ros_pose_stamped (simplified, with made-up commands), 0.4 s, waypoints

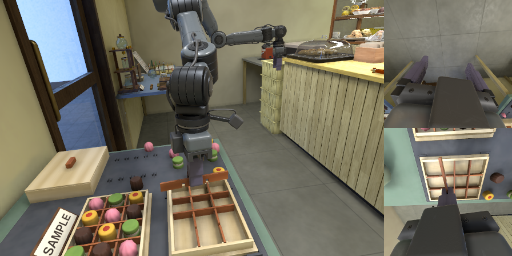R 155 -842 1068, -4 -1 -100, -39 92 0, 3. L 542 286 1114, 0 0 -100, 0 -100 0, 94. Base. Camera 230 -1260 1369, -16 91 -39, 99 14 -8
right_pose: {position: {x: 0.1548, y: -0.8419, z: 1.0676}, orientation: {x: 0.198, y: -0.980, z: 0.002, w: 0.021}}
right_gripper: {position: 0.0030}
left_pose: {position: {x: 0.5419, y: 0.2858, z: 1.1141}, orientation: {x: -1.000, y: 0.000, z: 0.000, w: 0.000}}
left_gripper: {position: 0.0940}
base: {forward: 0.0000, left: 0.0000, turn_left: 0.000}

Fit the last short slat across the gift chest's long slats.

right_pose: {position: {x: 0.1630, y: -0.8504, z: 1.0706}, orientation: {x: 0.173, y: -0.985, z: 0.004, w: 0.018}}
right_gripper: {position: 0.0000}
left_pose: {position: {x: 0.5415, y: 0.2857, z: 1.1138}, orientation: {x: -1.000, y: 0.000, z: 0.000, w: 0.000}}
base: {forward: 0.0001, left: -0.0004, turn_left: 0.000}
